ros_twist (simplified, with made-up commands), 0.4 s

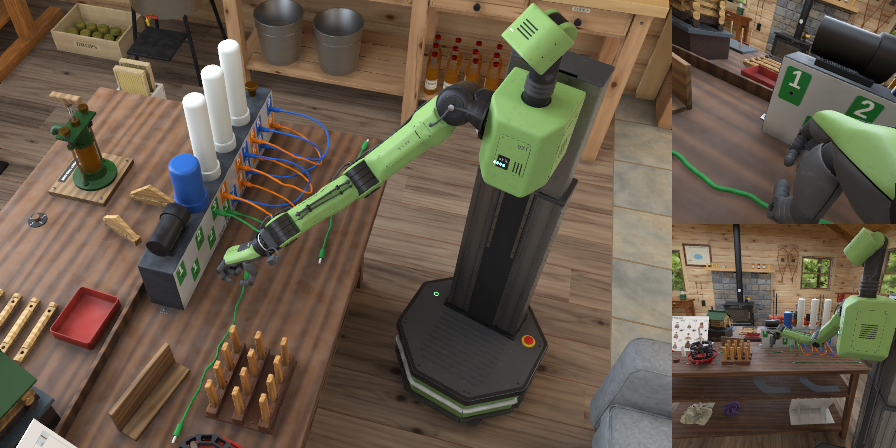R 599 -506 868, 28 2 -96, 37 -92 9, 10, tips 18 29 106, 18 64 108, 6 44 74, -10 40 66. Base. Camera 1324 284 2345, -54 -35 -76, -55 84 0

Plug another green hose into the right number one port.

twist: {linear: {x: -0.001, y: 0.000, z: -0.039}, angular: {x: 0.05, y: 0.04, z: 0.00}}
gripper: {position: 0.010}
thumb: {thumb_x: 0.000, thumb_y: 0.000, thumb_z: 0.000}
index: {index_x: 0.000, index_y: 0.000, index_z: 0.000}
middle: {middle_x: 0.000, middle_y: 0.000, middle_z: 0.000}
ring: {ring_x: 0.000, ring_y: 0.000, ring_z: 0.000}
cmd_vel: {linear: {x: 0.000, y: 0.000}, angular: {z: 0.000}}
